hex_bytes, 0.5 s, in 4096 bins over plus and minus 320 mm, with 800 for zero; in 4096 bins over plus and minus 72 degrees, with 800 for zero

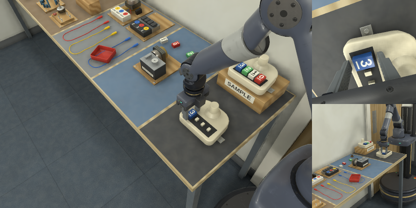R 84 735 537, 0 100 0, 78 0 62, 50. Base. Camera 790, -5 78 62, 100 6 0

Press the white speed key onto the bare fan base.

8138017408008008008A9800800800
